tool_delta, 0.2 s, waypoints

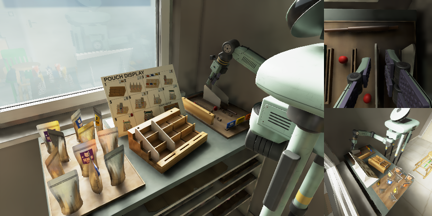R 297 429 1137, -24 90 36, 84 1 55, 22. Base. Camera 585, 0 48 88, 100 0 0

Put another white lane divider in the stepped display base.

R495500508 B500500500
